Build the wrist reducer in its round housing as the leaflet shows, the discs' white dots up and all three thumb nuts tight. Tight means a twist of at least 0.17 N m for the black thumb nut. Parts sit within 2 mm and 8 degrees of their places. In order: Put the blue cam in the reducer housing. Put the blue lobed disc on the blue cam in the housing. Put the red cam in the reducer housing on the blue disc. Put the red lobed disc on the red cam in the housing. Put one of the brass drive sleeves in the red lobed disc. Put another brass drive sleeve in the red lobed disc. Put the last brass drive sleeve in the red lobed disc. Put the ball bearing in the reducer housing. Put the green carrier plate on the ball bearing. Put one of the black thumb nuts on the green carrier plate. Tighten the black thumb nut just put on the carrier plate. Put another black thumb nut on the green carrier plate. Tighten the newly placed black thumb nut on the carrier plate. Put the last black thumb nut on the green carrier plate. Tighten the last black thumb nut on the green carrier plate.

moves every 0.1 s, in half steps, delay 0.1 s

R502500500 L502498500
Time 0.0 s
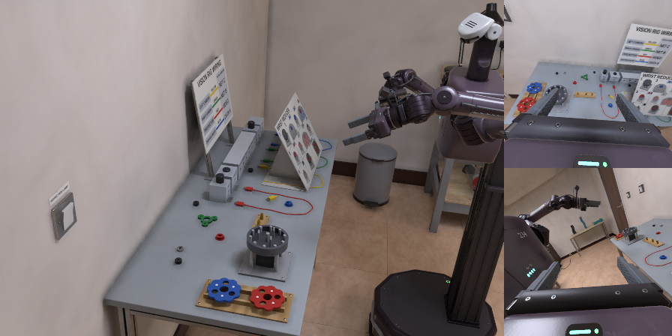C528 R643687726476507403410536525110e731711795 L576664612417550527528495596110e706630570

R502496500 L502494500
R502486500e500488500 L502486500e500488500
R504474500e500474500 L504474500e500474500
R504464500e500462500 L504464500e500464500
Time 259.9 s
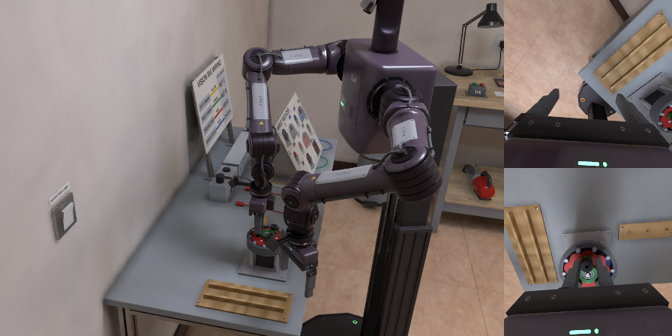C528 R512738588500600500511500599029e508623648 L535730518501600501453500588109e583623476

R502498502500392500500
R502498502498392500500e505480483
R502498502498392500500e500498500
R501498504500392500500e500506500
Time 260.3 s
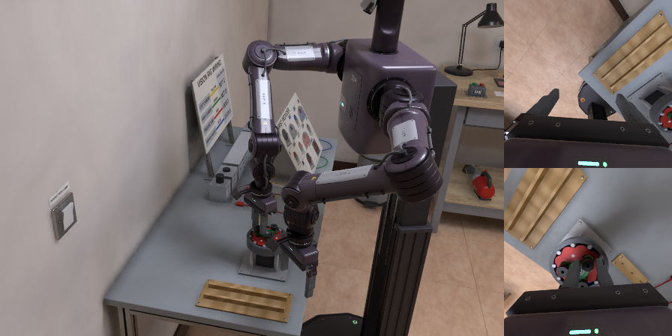C528 R512738588500600500434500575029e510617642 L535730517501600501453500588109e584623476

R501498504500390500500e501502496
R502498502500392500500e500498498
R502500502500392500500e500502498
R502500502500392500500e498506502
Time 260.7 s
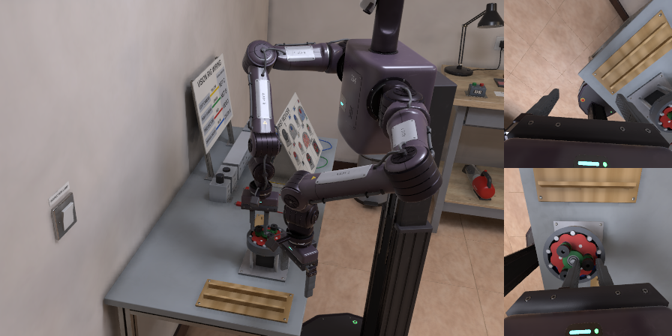C528 R512738588500600500400500502029e510617642 L535730518501600501453500588109e584623476

R502500502498392500500e500506500
R503498504498396500500e500498500
R501498504500414500500e498502502
R502500502500438500500
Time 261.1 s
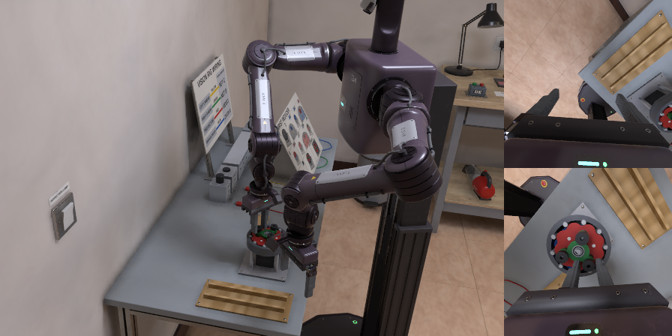C528 R512738588500600500429500430029e509617643 L535730518501600501453500588109e583623476

R500498500500468500500
R502498502500490500500
hold
R501498504500500500489
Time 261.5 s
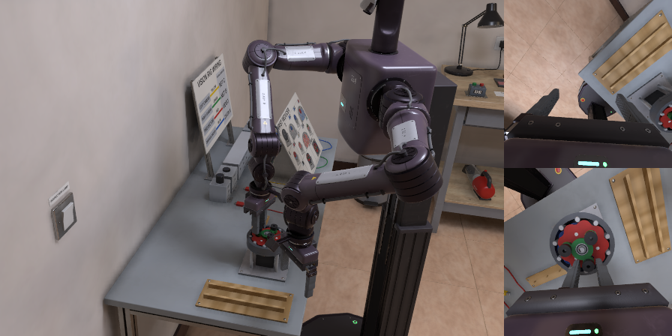C528 R512738588501600500445500416029e510616642 L535730518501600501453500588109e584623476

hold
hold
R502500502
hold
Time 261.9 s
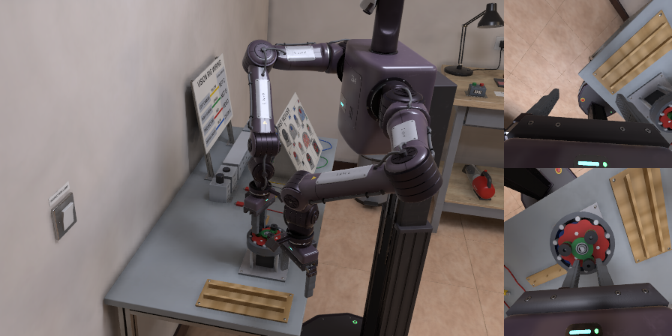C528 R512738588501600500445500416025e510616642 L535730518501600501453500588109e584623476

hold
hold
R505500503500500500494
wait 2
R505500503500524500500
R505500503500550500500
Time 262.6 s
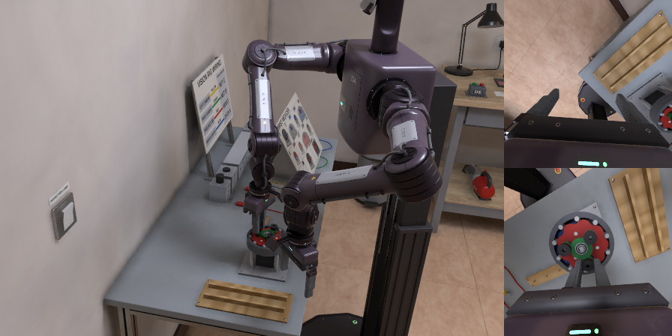C528 R512738588500600500439500421022e509617643 L535730518501600501453500588109e584623476

R505500503500576500500
R505500503500598500500
R503500504500608498500
R503500504500610498500
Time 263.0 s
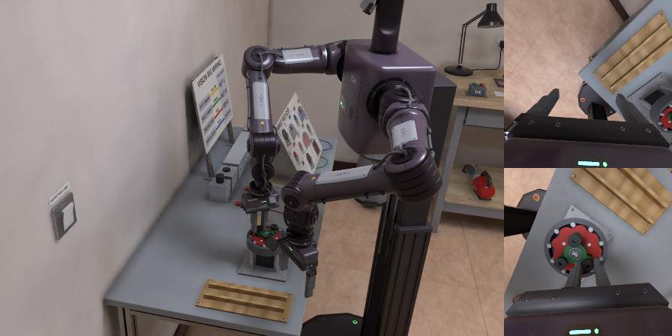C528 R512738588500600500406500466022e509622646 L535730518501600501453500588109e584623476

R503500504500610500500
R503500504500610500500
R503500504500610500500
R501500504500608500500
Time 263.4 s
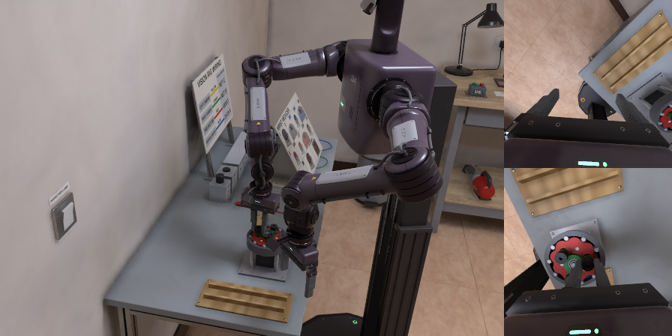C528 R512738588500600500412500548022e508630652 L535730518501600501453500588109e584623476

R501500504500608498500
R501500504500610498500
R501500504502610500500
R501500504502608500500
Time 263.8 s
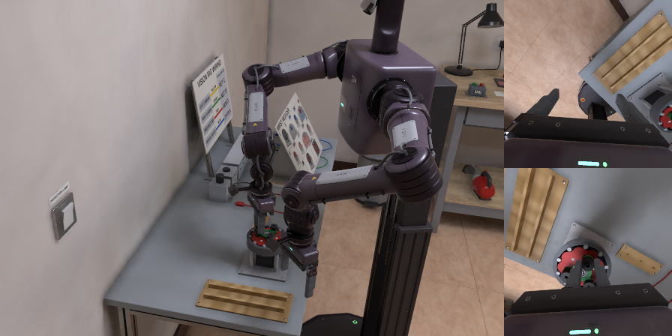C528 R512738588500600499476501597022e510639656 L535730518501600501453500588109e584623476

R501500504500608500500e504514501
R499500506500608500500e502502498
R499500506502608500500e499496494
R499500506502608500500
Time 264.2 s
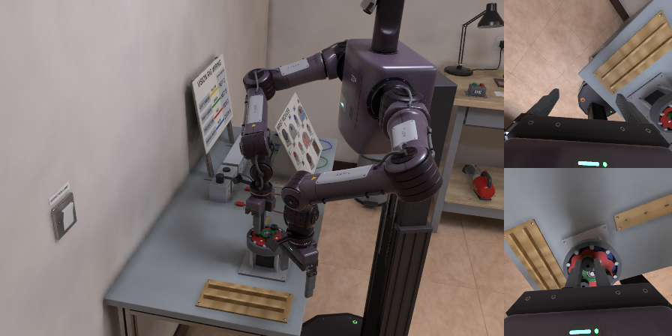C528 R512738587500600499564500577022e511642657 L535730517501600501453500588109e583623476

R501500506502608500500e501502496
R501500508502608500500e499494494
R501500508502608500500e499496494
R501500508502610500500e499496496
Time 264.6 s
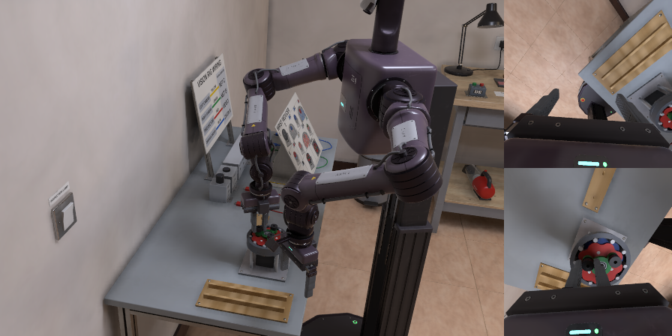C528 R512738587500600499599500516022e511643657 L535730517501600501453500588109e583623476

R501500508502610500500e501500496
R503500507502608500500e501502496
R503500507502608498500e502504498
R503500507502604498500e504514501
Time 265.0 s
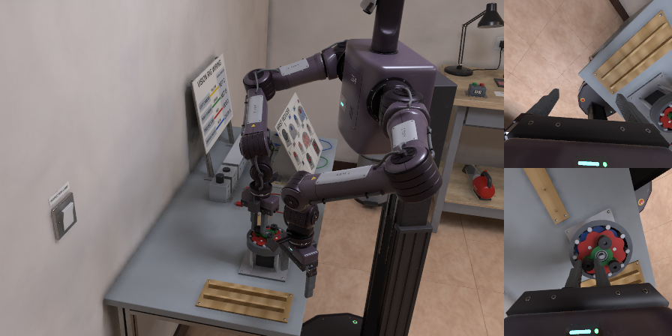C528 R512738587500600499578500438022e511643657 L535730518501600501453500588109e583623476

R503500507500586500500e507520503
R503500507500560500510e506518501
R503500507502532500507e504508497
hold
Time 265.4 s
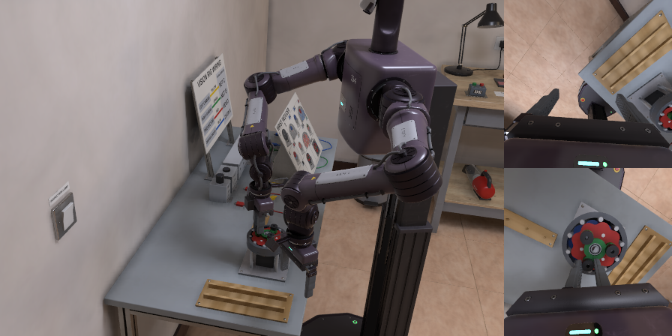C528 R512738588500600499532499405022e512646658 L535730518501600501453500588109e583623476

hold
hold
R502498500
hold
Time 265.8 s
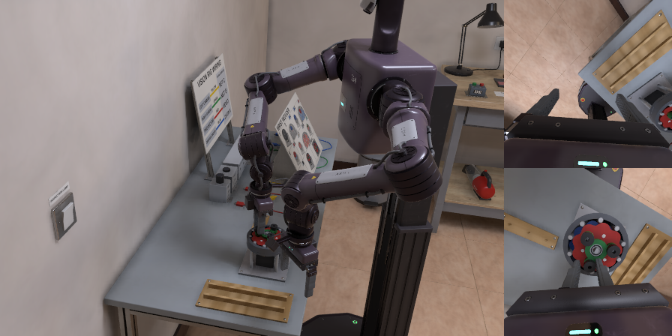C528 R512738588500600500530500405029e512647658 L535730518501600501453500588109e583623476

hold
hold
hold
hold
R500498502498478500500
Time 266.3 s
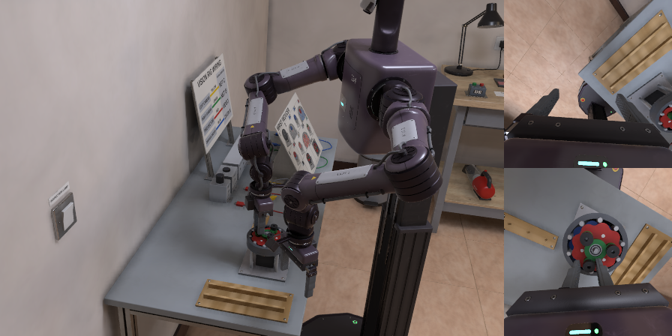C528 R512738588500600500530500405029e512646658 L535730518501600501453500588109e583623476

R500498502498450500500
R502500502500424500500
R504500501500402500500e491472485
R502498502500394500500
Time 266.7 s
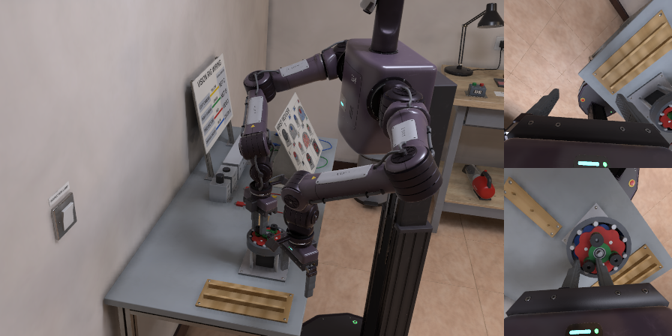C528 R512738588500600500568500427029e511644658 L535730518501600501453500588109e584623476

R502498502500392500500
R503498504500392500500e493466483
R501498504500392500500
R500498502498392500500
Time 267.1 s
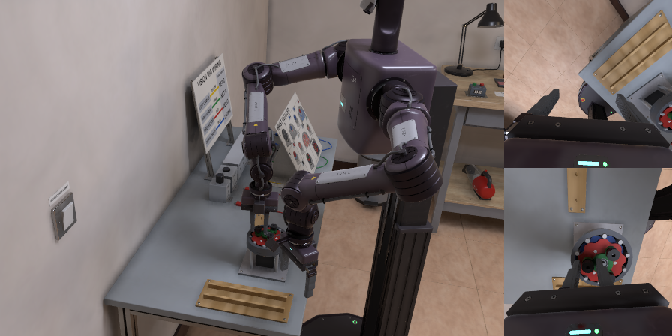C528 R512738588500600500600500501029e509637655 L535730518501600501453500588109e584623476

R502498502498392500500e496464478
R502498502500392500500
R502498502500392500500
R502498502498392500500
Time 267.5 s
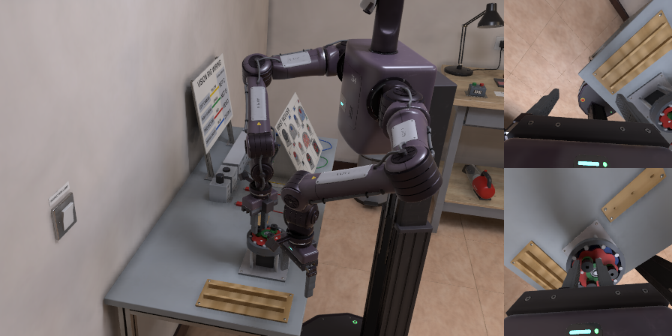C528 R512738588501600500567500575029e508629651 L535730518501600501453500588109e584623476

R502498502498392500500e502464477
R500498502498390500500
R500498502500392500500e506458466
R503498504500392502500e507472472
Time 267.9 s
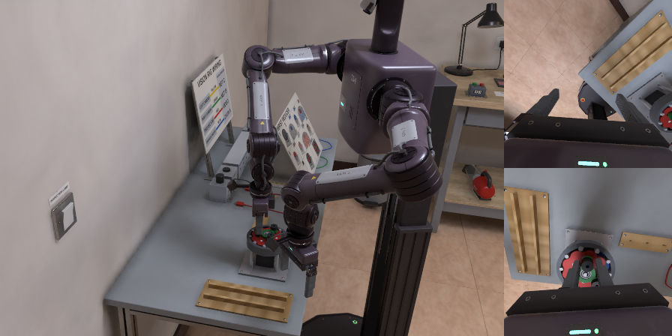C528 R512738588501600500490500599029e509621646 L535730518501600501453500588109e584623476

R502498502498392500500e502492491
R503500504498392500500e500500500
R501500504498392500500e500502498 Le494500501
R502498502500392500500e500502498
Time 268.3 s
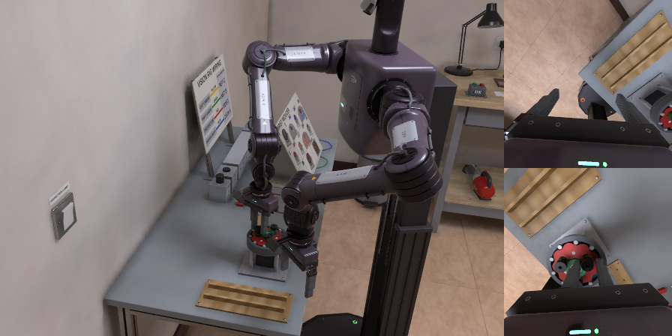C528 R512738588500600500414501551029e509617643 L535730518501600501453500588109e584623476

R500498502500392500500e502500491
R502500502500392500500e501496494
R502498502498392500500e500502500
R503498504498392500500e499504504
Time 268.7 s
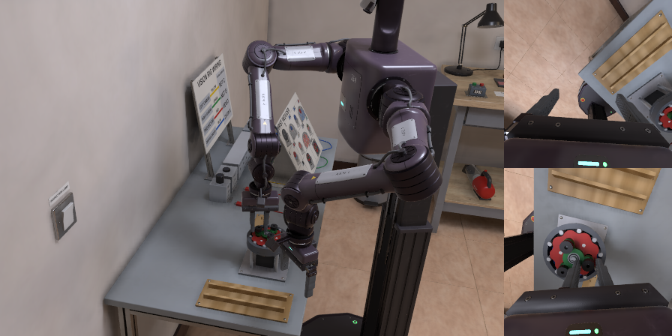C528 R512738588501600500402501481029e510617642 L535730518501600501453500588109e583623476

R501498504500394500500e501502496
R500498502500414502500e500502498
R502498502500440500500
R502500502500468500500
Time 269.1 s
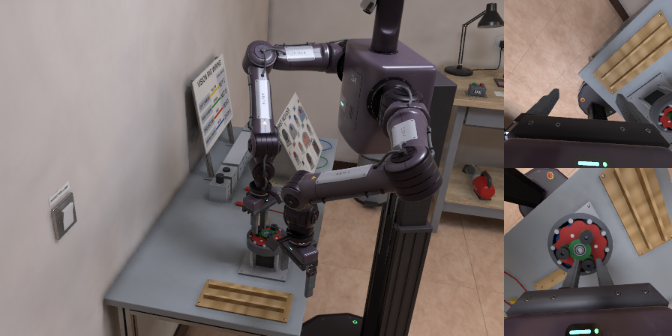C528 R512738588500600500437500422029e509617643 L535730518501600501453500588109e583623476

hold
hold
R503498504500500500489
hold
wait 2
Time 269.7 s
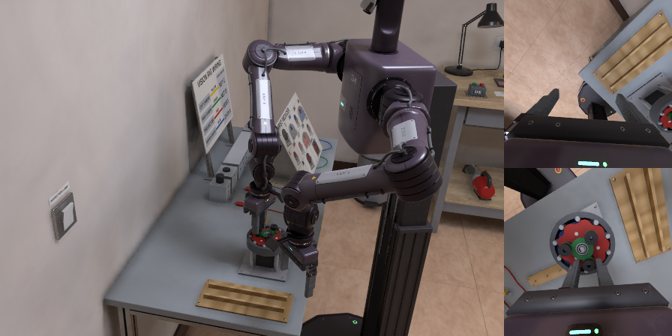C528 R512738588500600500445500417029e510616642 L535730518501600501453500588109e583623476

hold
hold
hold
R505500503500500500494
hold
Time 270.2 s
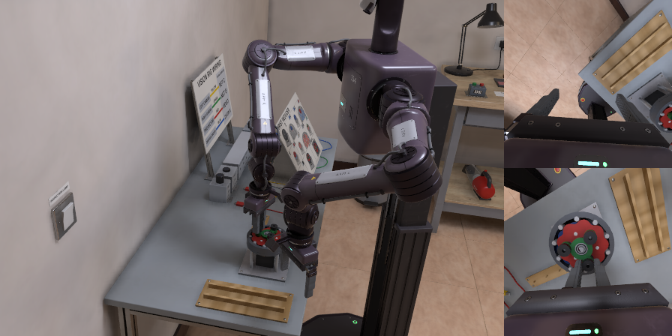C528 R512738588500600500445500417022e510616642 L535730518501600501453500588109e583623476

hold
R505500503500522500500
R505500503500550500500
R505500503500578498500
R503500504500598498500
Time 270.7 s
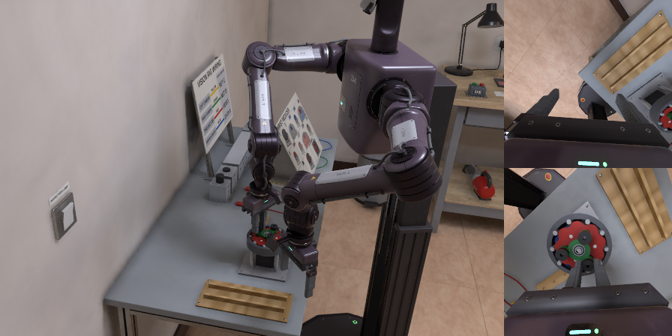C528 R512738588500600500420500440022e509619645 L535730518501600501453500588109e583623476

R503500504500606498500
R503500504500610500500
R503500504500610500500
R503500504500608500500
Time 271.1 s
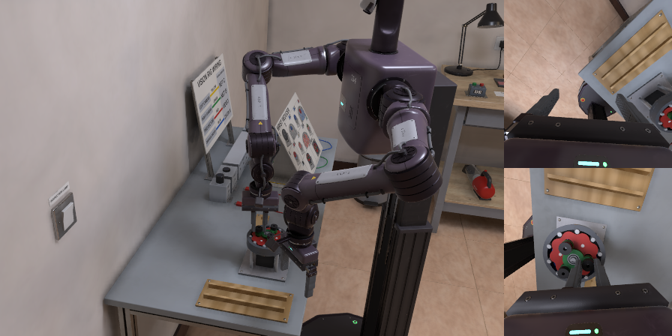C528 R512738588500600500400500508022e508626649 L535730518501600501453500588109e583623476

R503500504500608500500
R501500504500610500500
R501500504500610498500
R501500504500608498500
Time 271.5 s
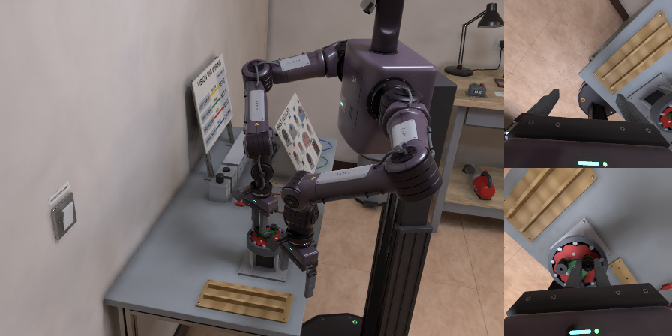C528 R512738588500600500439500579022e509635654 L535730518501600501453500588109e583623476

R501500504500608500500
R501500504500608500500
R501500504500608500500e507522503
R501500506502608500500e502504498
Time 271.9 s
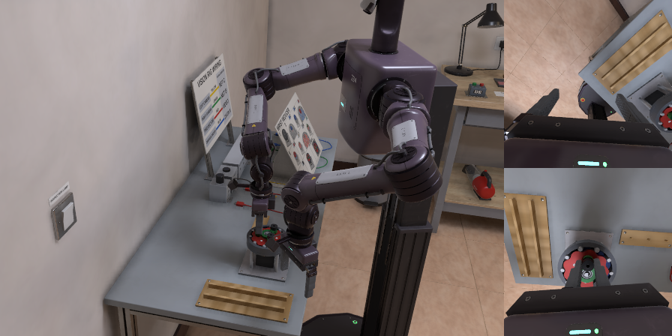C528 R512738588500600499517501599022e511642657 L535730518501600501453500588109e583623476

R501500506502610500500e499496494
R501500506502608500500e499498496
R501500506500608500500e499496496
R501500506500610498500e502504498
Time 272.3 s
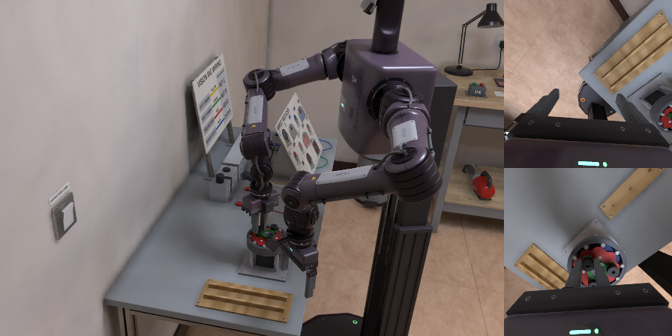C528 R512738587500600499584500554022e511643657 L535730517501600501453500588109e583623476

R501500508502608498500e501502496
R501500508502608500500e501502494
R501500508502608500500e499498494
R503500507502608500500e499496494
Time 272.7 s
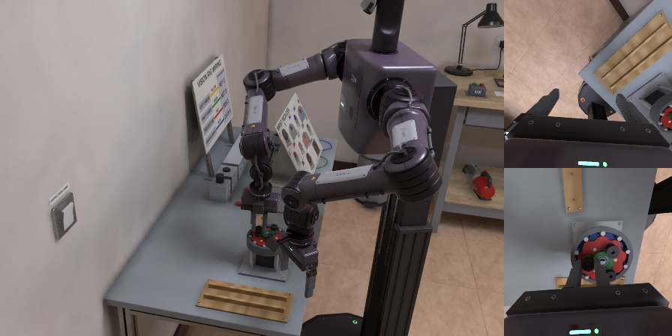C528 R512738587500600499597500474022e511643657 L535730517501600501453500588109e583623476

R503500507502608498500e501502496
R503500507502604498500e504512499
R503500507500586500500e506518501
R503500507500560500510
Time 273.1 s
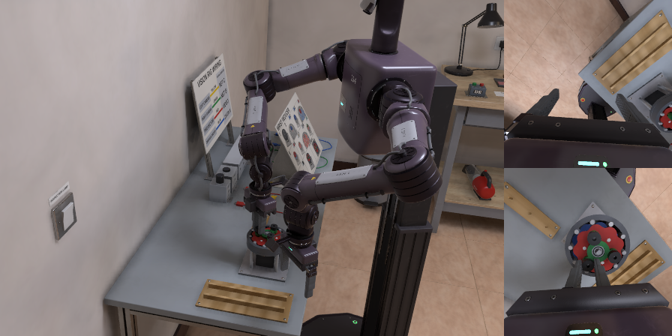C528 R512738588500600499549500413022e511644658 L535730518501600501453500588109e583623476

R503500506502532498507
hold
R503500506500500500500
hold
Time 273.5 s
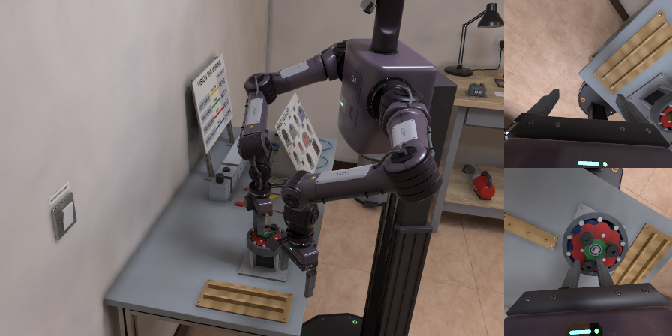C528 R512738588500600500530500405029e512647658 L535730518501600501453500588109e583623476

R502498502500500500500
hold
hold
hold
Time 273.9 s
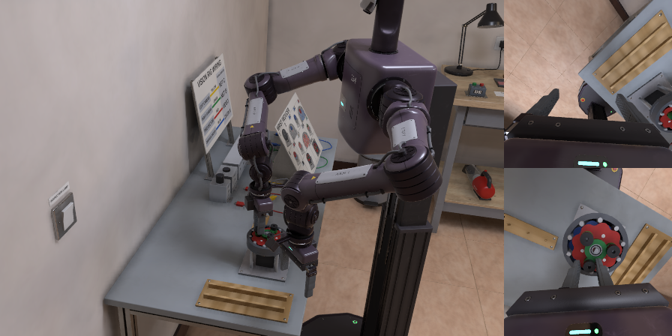C528 R512738588501600500530500405029e512647658 L535730518501600501453500588109e583623476

hold
hold
R500498502500476500500
R502498502500450500500
R502500502498424500500
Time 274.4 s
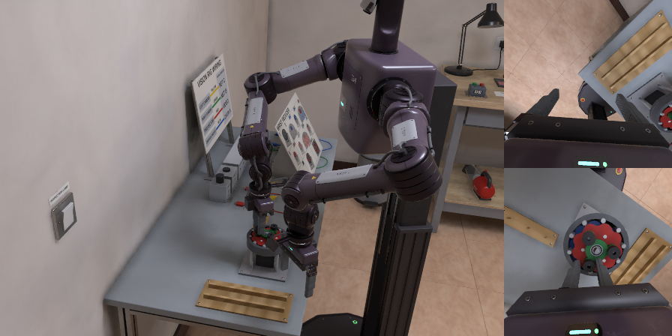C528 R512738588500600500542500409029e512646658 L535730518501600501453500588109e583623476

R502500502498402500500e490470490
R500498502500394502500
R502498502500392502500
R502498502500392500500e493466485
